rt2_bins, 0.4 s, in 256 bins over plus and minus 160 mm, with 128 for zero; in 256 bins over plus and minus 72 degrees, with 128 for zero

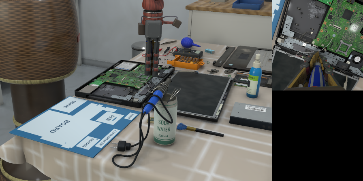R 495 -347 71, -1 0 -100, -2 100 0, 11. Base. Camera 416 -1443 457, 2 92 -39, 100 -2 1

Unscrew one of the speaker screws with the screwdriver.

0 128 127 128 128 128 200 252 128 128 128
